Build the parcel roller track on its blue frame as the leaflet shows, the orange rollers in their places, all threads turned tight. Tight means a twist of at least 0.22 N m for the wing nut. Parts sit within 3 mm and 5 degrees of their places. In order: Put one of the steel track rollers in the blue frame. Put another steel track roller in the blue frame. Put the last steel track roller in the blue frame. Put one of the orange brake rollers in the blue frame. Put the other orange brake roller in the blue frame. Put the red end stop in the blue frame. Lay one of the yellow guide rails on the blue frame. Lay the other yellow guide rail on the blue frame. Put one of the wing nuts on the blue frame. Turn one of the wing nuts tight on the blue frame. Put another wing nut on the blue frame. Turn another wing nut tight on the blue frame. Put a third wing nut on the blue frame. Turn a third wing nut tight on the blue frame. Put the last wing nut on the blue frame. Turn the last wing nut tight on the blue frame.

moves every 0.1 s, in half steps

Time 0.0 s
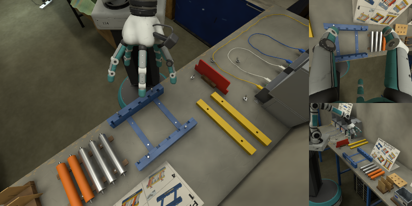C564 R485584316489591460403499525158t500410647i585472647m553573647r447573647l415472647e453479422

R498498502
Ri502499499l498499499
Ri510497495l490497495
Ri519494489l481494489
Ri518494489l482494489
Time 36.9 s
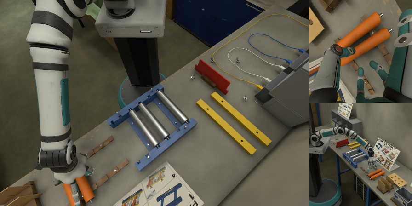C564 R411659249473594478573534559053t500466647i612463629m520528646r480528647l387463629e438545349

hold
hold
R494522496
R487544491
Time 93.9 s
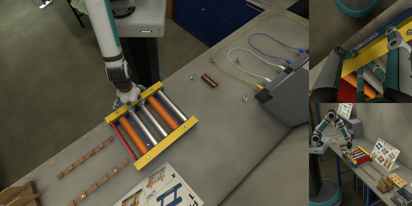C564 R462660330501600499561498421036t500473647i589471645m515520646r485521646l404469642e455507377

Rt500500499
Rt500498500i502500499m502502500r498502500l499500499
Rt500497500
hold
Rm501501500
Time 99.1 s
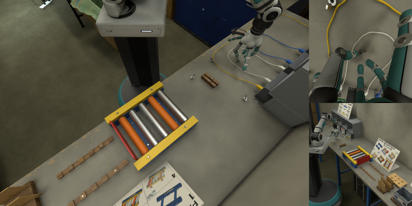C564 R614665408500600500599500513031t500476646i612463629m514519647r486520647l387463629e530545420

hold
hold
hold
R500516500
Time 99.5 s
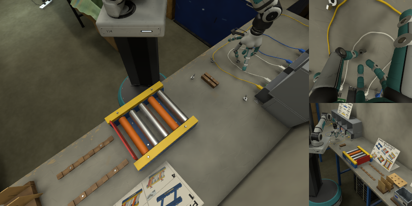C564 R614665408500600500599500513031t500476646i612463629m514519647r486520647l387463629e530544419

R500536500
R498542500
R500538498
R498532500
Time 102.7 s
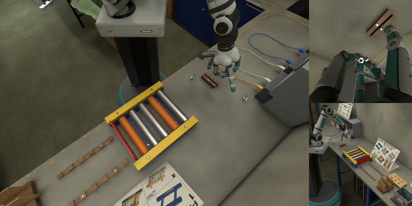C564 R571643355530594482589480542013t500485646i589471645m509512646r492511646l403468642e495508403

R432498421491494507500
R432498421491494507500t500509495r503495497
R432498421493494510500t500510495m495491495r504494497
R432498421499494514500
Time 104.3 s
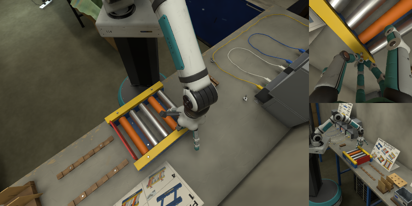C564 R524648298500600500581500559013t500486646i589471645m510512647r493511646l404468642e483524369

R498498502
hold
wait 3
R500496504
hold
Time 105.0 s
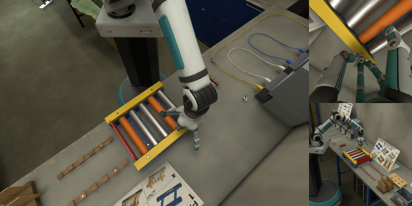C564 R524648298500600500581500558013t500486646i589471645m509512647r492511646l404468642e483524369

hold
hold
R500512504
R502526504
R502526504
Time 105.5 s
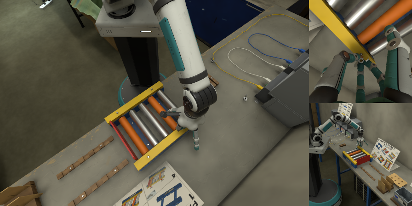C564 R524651298500600500581500558013t500486646i589471645m509512647r492511646l404468642e484525368

R502518502
R500514502
R498510502
R498504502
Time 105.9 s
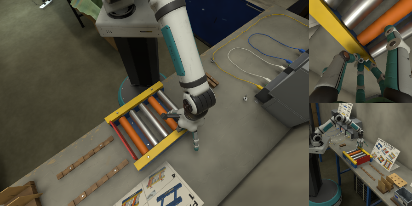C564 R525655298500600500581500558013t500486646i589471645m509512647r492511646l404468642e485528367

hold
hold
R498498504500542500500
R498498504500588500500
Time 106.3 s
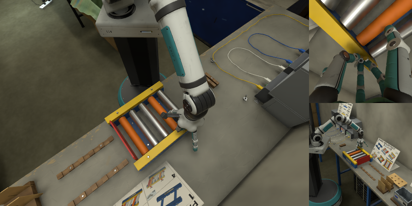C564 R525655298500600500588500548013t500485646i589471645m510512646r492511646l404468642e485528367

R498498504500604500500t501508496m495493496
R500498502498602500500t501507496m495494496r501495498
R500498500498570500500t500503499m498499499r500498499
R502496500500528498500t500499500m500501500r499500500
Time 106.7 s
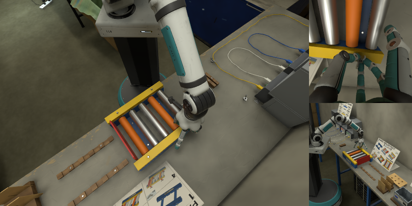C564 R525655298499600499598501482013t500485646i589471645m511510646r493512646l404468642e485528367

R502494500m500502500
R502492500500500500500t500500499m500502500r499501500
R504490500t500500499m501502500
R504488500t500499499m502503500r498503500
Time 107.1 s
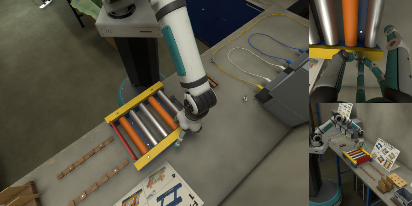C564 R525654298500600500598500479017t500481647i589471645m511512646r492513646l404468642e485528367

R502488500t500496499i506498497m503506500r495506500l496499497
R502490500t500492499i513495492m505508500r493508500l491497493
Rt500488500i518494489m506510501r492510501l488496491
Rt500493501i515495490m504508501l489497491
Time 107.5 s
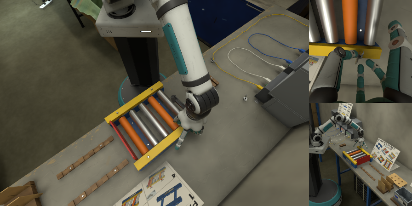C564 R526653298500600500598500480035t500473646i601467639m515519646r486520646l396466637e485527368

Ri511496491r497504500l492498493
hold
Ri504499496l497499497
R509498515i502499498
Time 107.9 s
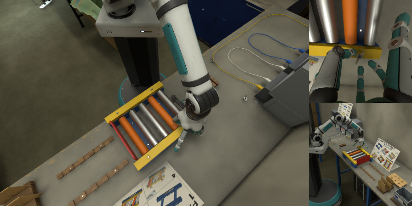C564 R526653298500600500598500480043t500470647i608465633m517524647r483524646l389464630e485527368

R524498528l499499499
R537498521
R542498501i504499496
R536498481t500502499
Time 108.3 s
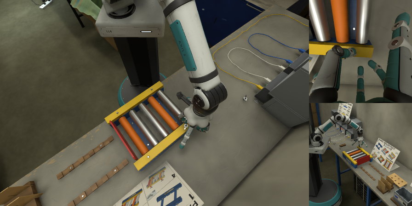C564 R533653301499600500598501480046t500467648i608464633m518524647r483524646l388463629e489528369

R521498461t500504498
R495498454t500505498
R471500460
R455498481
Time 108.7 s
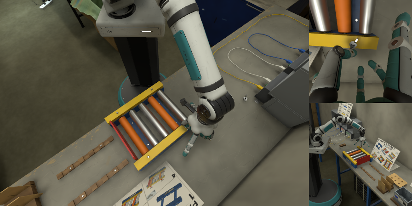C564 R534653293499600500598501479041t500473645i609465633m517524647r483524646l388463629e489533365

R451498506
R462498529t500496501
R481498545
R507500545t500495502
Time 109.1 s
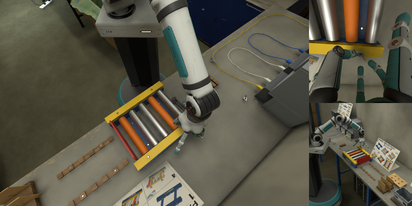C564 R526653297500600499598500480042t500472645i609465633m517524647r483524646l388463629e486528367

R527500536
R539498515t500498501
R543498493
R530498470
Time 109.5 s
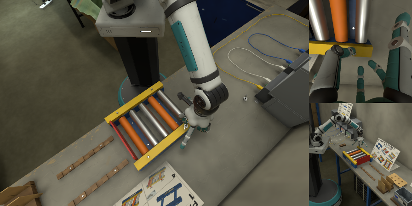C564 R534653300499600500598501479047t500465648i609465633m517524647r483524646l388463629e489529369

R511498457t500504499
R486496451t500505498
R463500463t500504499
R453498489
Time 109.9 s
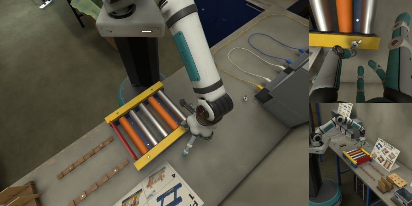C564 R533653292499600500598500479042t500472645i609465633m517524647r483524646l388463629e489533365

R453498517
R469498538t500497501
R491498547t500496501
R517498541t500496501
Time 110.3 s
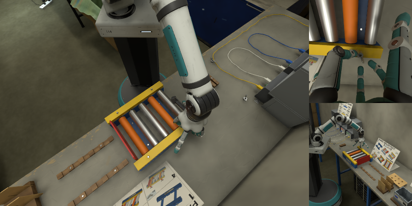C564 R527653298500600499598500480042t500472646i609465633m517524647r483524646l388463629e486527368

R534498529t500496501
R542498505
R539498483t500501500
R523500466
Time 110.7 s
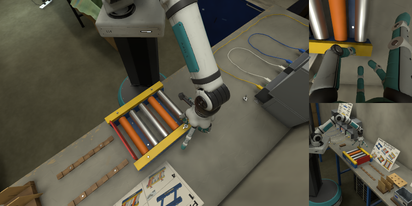C564 R534653300499600500598501479047t500465648i609465633m517524647r483524646l388463629e490530368

R501498454t500506499
R475498454t500505499
R458498473t500504499
R454500501
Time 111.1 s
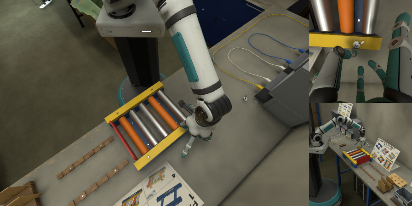C564 R532654292500600500598500479041t500474646i609465633m517524647r483524646l388463629e488533365

R458498525t500497501
R477498542
R499498548t500495501
R523498538t500495501
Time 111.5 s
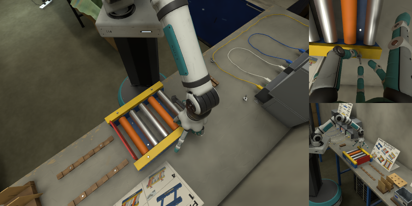C564 R527654299500600499598500480043t500471646i609465633m517524647r483524646l388463629e486527368

R541498521t500497501
R542498497
R534498474t500502500
R513498461t500504499
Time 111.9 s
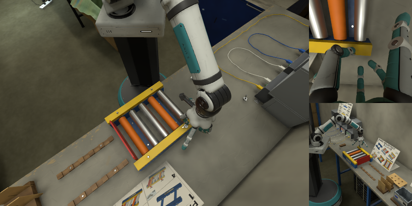C564 R535654299499600500598501479047t500465648i609465633m517524647r483524646l388463629e490531368

R492498451t500506498
R469500464
R453498481
R453498511
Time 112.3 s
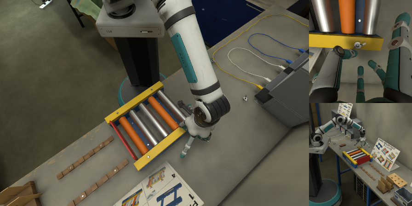C564 R531654292500600500598500479041t500474645i609465633m517524647r483524646l388463629e488533365

R461498533
R485498543t500496502
R505498540t500495502
R520498532
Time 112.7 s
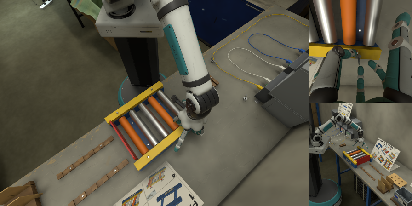C564 R527654299500600500598500480043t500470647i609465633m517524647r483524646l388463629e486527368

R527498520
R527498508
R526498500
R525498494t500505499
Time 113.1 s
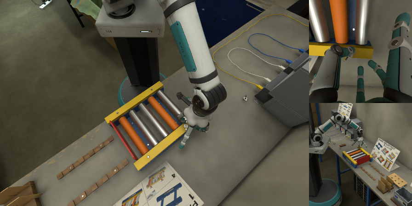C564 R532654301499600500598501480049t500462649i609465633m517524647r483524646l388463629e489528369

R523498490t500508498
R519498485t500512497
R519498483t500516496
Rt500520494
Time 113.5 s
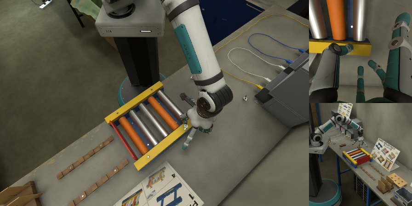C564 R535654300498600501598502479053t500456650i609465633m517524647r483524646l388463629e491531368

Rt500524493
Rt500527492
Rt500529490
Rt500531489
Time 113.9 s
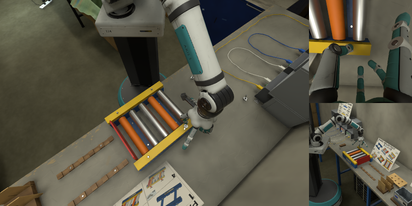C564 R535654300498600501598502478052t500457650i609465633m517524647r483524646l388463629e491531368

Rt500532488
R513498487t500533487
Rt500534486
Rt500535485
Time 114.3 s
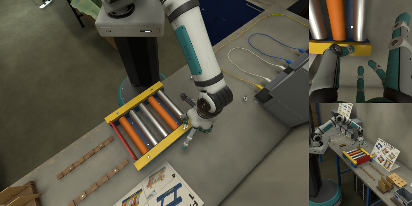C564 R535654300498600501598503478050t500461649i609465633m517524647r483524646l388463629e491532367

R511496489t500536484
R502496494
R492496499t500533484
R488494505t500530484
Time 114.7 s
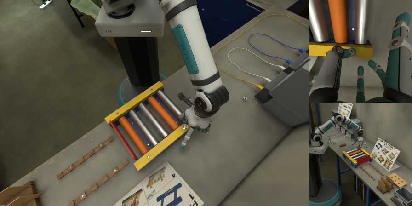C564 R532655301498600501598502479042t500472646i609465633m517524647r483524646l388463629e489530368

R485490507
R488482503
R492480497t500515490
R496484496t500509493
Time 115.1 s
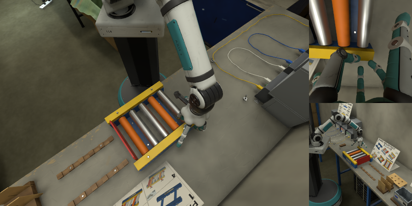C564 R529653302499600500598501479032t500487639i609465633m517524647r483524646l388463629e487526369

Rt500503498
Rt500499500
Rt500496502
R502486498t500493504
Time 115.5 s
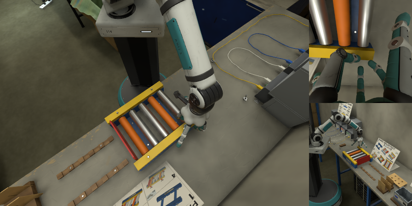C564 R529653302500600500598500479033t500486639i609465633m517524647r483524646l388463629e487526370

R504470502t500491505
R519458513496500498500t500493505m498497499r501498500
R548460532491500491500t500496504m497495500r502496500
R569472543483498487500t500498503
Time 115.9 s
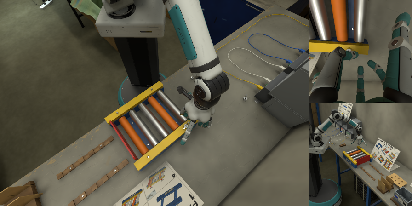C564 R535646304502600496598497480036t500477645i609465633m516522646r484523646l388463629e487521374

R575484548477498480500t500498501m499499500r501499500
R577492546476498476500t500504498i503499497m497497498r503497498l501501502
R577496548476498474500t500500501i504499496m499499500r501499500l499500500
R581498550482498477500t500499501
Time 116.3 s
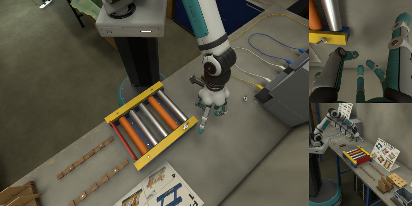C564 R552644314518596479596478483030t500478645i609465633m514519646r486520646l387463629e490515384

R585498550491496483500t500498501r500500501
R589498549497496490500
R589498549501498492500
R589498551506498498500
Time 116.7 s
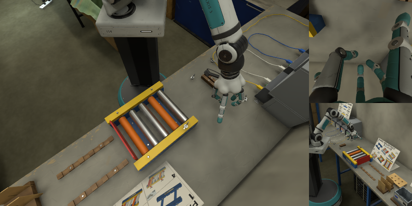C564 R572644324527593476594469486032t500476646i609465633m514519647r486520646l388464630e497517389

R589496549512496507500
R589500547515496515500
R587506544518498521500
R583514544518498523500
